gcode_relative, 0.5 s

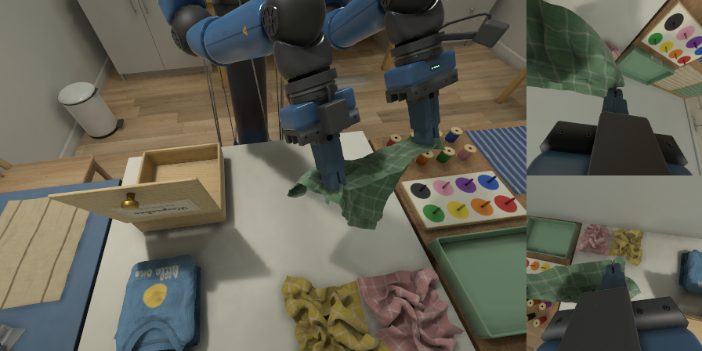R 629 95 303, 58 21 -79, 35 -94 1, 2. L 566 274 303, 58 21 -79, -34 94 0, 2. Base. Camera 826 -25 609, -58 4 -81, 12 99 -4

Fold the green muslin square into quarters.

T1 G91 G1 X12.9 Y84.5 Z-7.6 A-0.1 B-0.2 C12.6 S1.9
T2 G91 G1 X-27.5 Y65.5 Z-7.4 A-0.2 B0.0 C12.2 S4.0
